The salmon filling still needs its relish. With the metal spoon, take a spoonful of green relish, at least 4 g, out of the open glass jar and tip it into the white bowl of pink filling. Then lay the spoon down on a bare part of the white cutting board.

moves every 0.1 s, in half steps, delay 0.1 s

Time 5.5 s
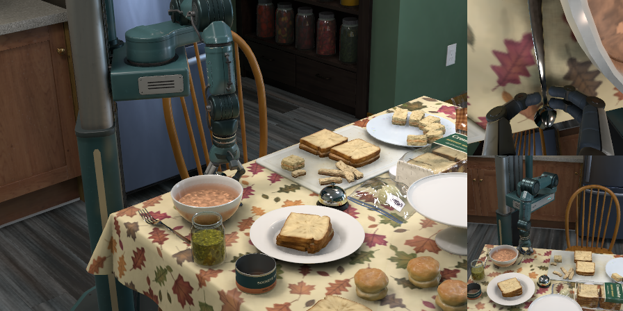C524 R484724703498600507406500467008t500488608i510510609m490510609e480613716

Rt500504500i500495500m500495500
Rt500504500i500495500m500495500
Rt500500498i500499499m500499499
Rt500503497i500498498m500497498
Rm500498498
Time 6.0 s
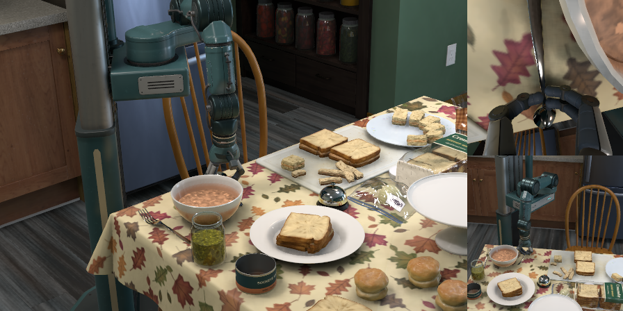C524 R484724703498600507406500467002t500490609i510506610m490507610e480613716

hold
R498500498t500503499m500497499
hold
hold
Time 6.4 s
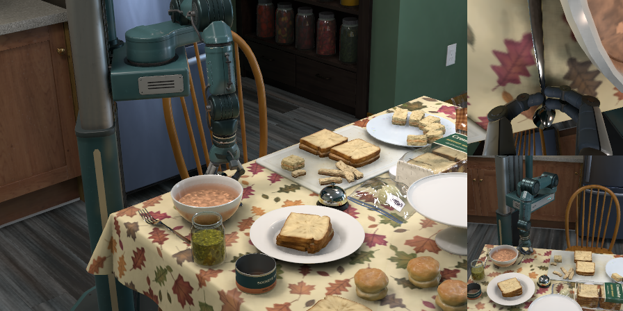C524 R484724703498600507406500467001t500491608i510506609m490506609e480613716

hold
hold
hold
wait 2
R502494500
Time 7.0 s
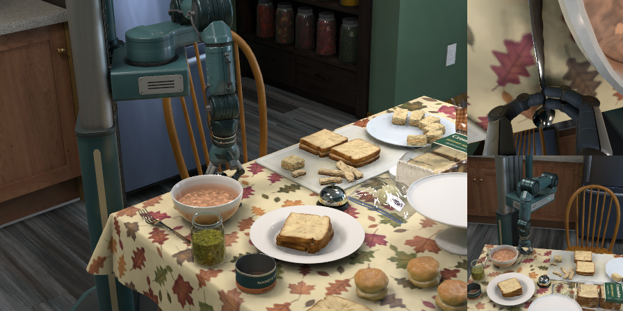C524 R484724703498600507406500467001t500491608i510506609m490506609e480613716

R508488505500500502500
R517488510497500508500
R524492517497500514500t500503499i500497499m500496498
R532496521494500521500t500504498i500496498m500496497
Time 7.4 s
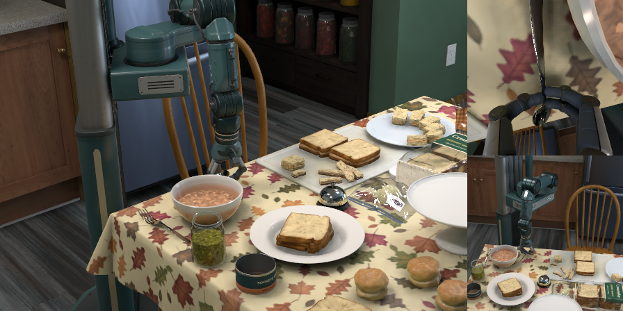C524 R486722704495600506406497467000t500491608i510506609m490506609e482611718

R536498524493498525500m500495497
R534500522491498525500t500504498i500495498
R528500517492500521500t500505497i500494497m500495496
R519500512494500516500m500494497
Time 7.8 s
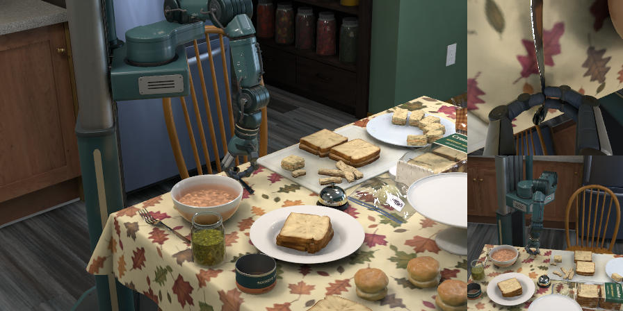C524 R493722709478597501408479466000t500492608i510505609m490505609e492614728

R511500507497500510500t500507496
R504500502i500495497
R500498500t500508495m500496498
Ri500495498m500497499
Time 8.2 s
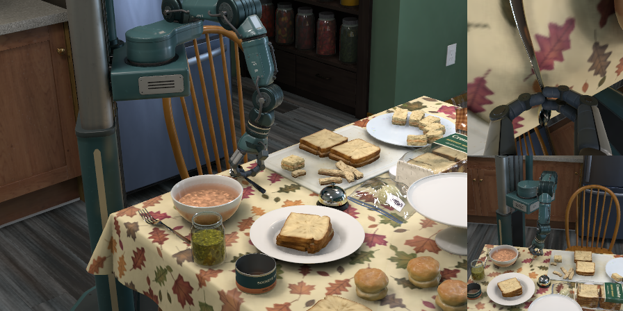C524 R496722711469595498410470467000t500493608i510503608m490501607e496616732

Rt500506496i500497500
Ri500496500
R500506498t500506495i500496499m500496498
R500512498t500505497m500497499
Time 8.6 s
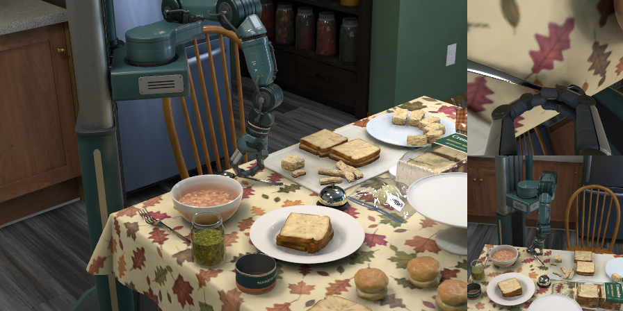C524 R496722711470595498410471467000t500495607i510501607m490501607e496616732

R498512498t500506496i500496498m500496498
R498508500
hold
hold
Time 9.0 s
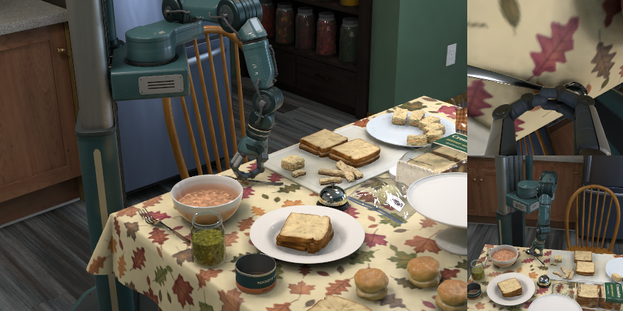C524 R496724711470595498410471467000t500496607i510500606m490500607e497618732

R500500498
hold
hold
hold
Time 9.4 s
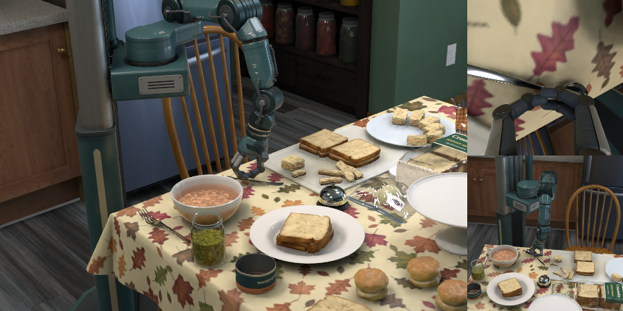C524 R496723711470595498410471467000t500496607i510500607m490500607e497618732

Rt500505496i500497499m500497498
Rt500504497i500498499m500498499
Rt500501499i500500501m500500501
R498502500t500498499i500503501m500503501
R496506500t500491502i500512503m500511502
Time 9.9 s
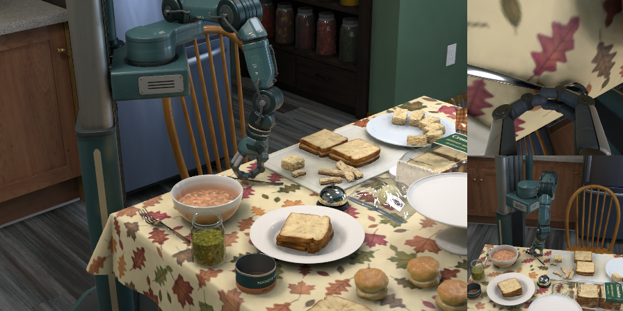C524 R496723711470595498410471467000t500495607i510500607m490501608e497618732

Rt500485502i500516502m500518501
Rt500485501i500517503m500517501
Rt500490500i500518503
Ri500514502
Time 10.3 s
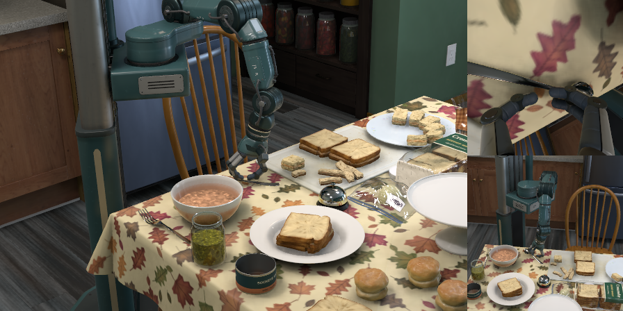C524 R496724711470595498410471467019t500481609i510514608m490517609e497618732

Ri500511502
Rt500501500
R498496500t500503500i500501501m500498500
R498486502i500498501
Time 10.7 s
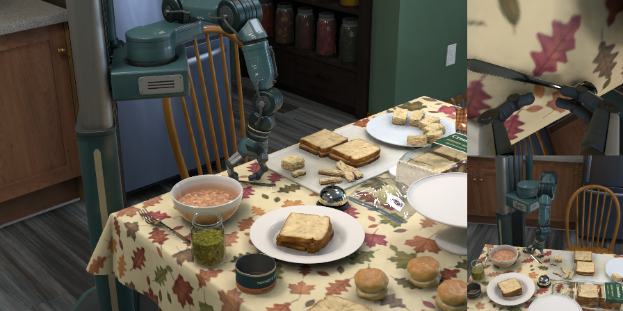C524 R496724711470595498410471467029t500479608i510525609m490520609e497618732

R500478502502498500500i500494500
R502476502504492500500i500493499
R504478500504484498500
R506486497506476497500
